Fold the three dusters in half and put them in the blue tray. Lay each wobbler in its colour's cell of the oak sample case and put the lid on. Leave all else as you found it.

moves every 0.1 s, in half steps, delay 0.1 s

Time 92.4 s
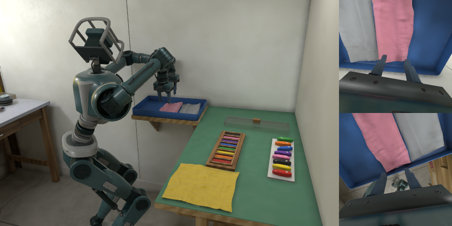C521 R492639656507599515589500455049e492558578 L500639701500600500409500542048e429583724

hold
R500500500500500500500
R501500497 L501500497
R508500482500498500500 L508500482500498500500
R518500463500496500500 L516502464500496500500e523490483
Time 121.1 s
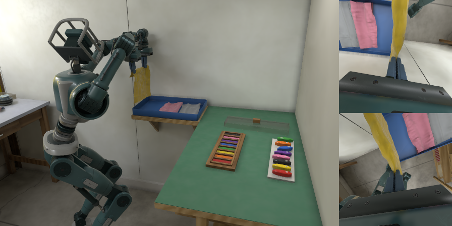C521 R444596671506599514590501455002e447544588 L457596714500600499409500541002e389566730

hold
hold
hold
hold
hold
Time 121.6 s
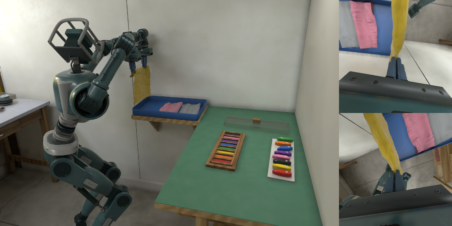C521 R445596671506599514589501455002e447544588 L457596714500600499409500541002e389566730

hold
R502502506 L502502506
R505504513 L505504513
R508506521 L510506520
R508508527 L511508524
R508512527 L511510524502498499500
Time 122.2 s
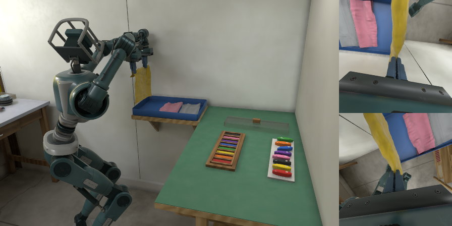C521 R446597674506599514590501455002e447545592 L459597716500600499409500541002e390567730

R507516525500498500500 L510514520
R504520516 L505520513
R499524509 L500524506
R497526503 L497526503
R496526501 L496526501
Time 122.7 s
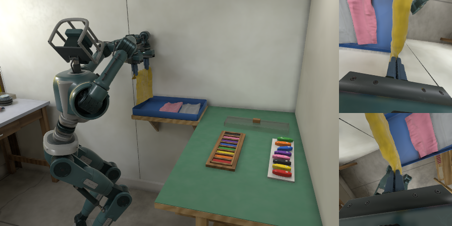C521 R447602679506599514590500456002e448548596 L460602720500600500409500541002e389570731

R496524500 L494526502
R494524500 L494526502
R494522502 L494524502
R494522502 L494522502
R496522501 L496520500
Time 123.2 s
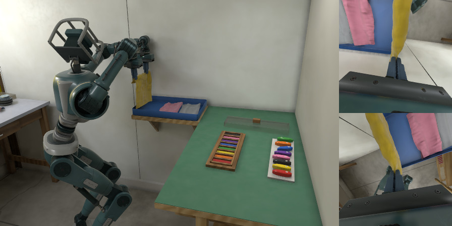C521 R445608679506599514590500456002e449549596 L459608721500600500409500541002e388573733

R502522499 L504520499
R511518496 L512518498
R521514494 L519516495
R523514493 L522512492
R523514493 L524512491
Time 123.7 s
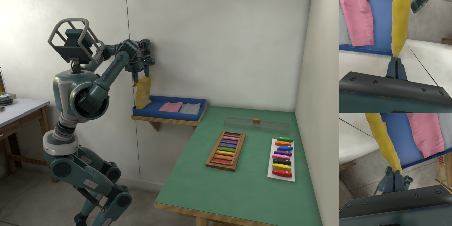C521 R448614678506599514590500456002e452551596 L461614720500600500409500541002e390574733

R521514494 L523514493
R521514492 L521516494
R521516492 L519516495
R521518494 L519516493e518498491
R519518495 L521518492
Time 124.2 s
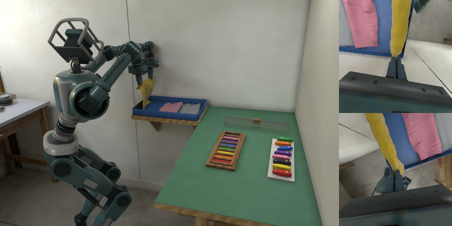C521 R454618676506599514590500456002e455553594 L467618718500600500409500541002e395575731

R519518493 L519518495
R519518493 L519518495
R519518495 L519518495
R519518495 L519518493
R519518493 L519518493
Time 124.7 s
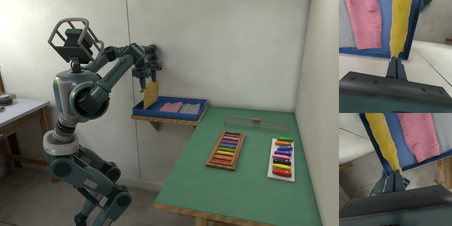C521 R459623675506599514590500456002e458555593 L473623717500600500409500541002e400577729

R517520494e503502497 L519518495
R518520496e504504499 L518520496
R516520496 L515522494
R515520494 L515522494
R517520494 L518520496
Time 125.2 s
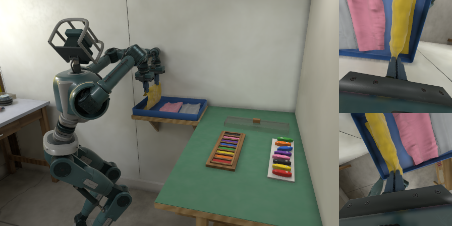C521 R464628674506599514590501456002e460557592 L477628715500600500409500541002e404579727

R517522494 L518520496
R515522494 L515522494
R511522496 L513524495
R509524496 L509524496
R507526497 L506526498
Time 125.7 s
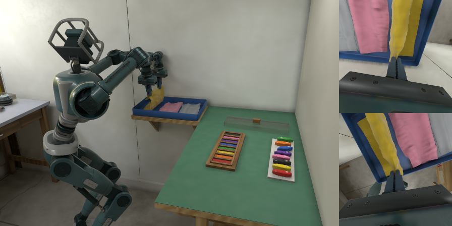C521 R467633672506599514590500456002e462559592 L481633714500600500409500541002e407581726

R504528499 L504526499
R501526497 L504524499
R502520499 L502520499
R502514499 L502516499
R502508499 L500508500
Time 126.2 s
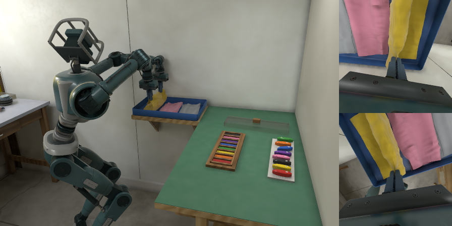C521 R469640672507599514590500456002e464562592 L482640713500600500409500541002e409584726

hold
R500500500 L500500500
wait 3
R496504500 L496502500
R492506501 L490506502
R488510502 L484510504
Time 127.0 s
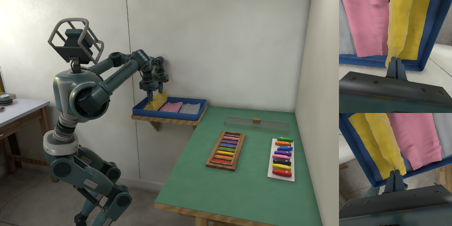C521 R468641671507599514590500456002e464562593 L482641713500600500409500541002e408585727

R484512502 L480512503
R484514502 L477514502
R484514502 L480514503501500502500e485498510
R484514502 L480514503e484494508
R484514502 L480514503e483500511
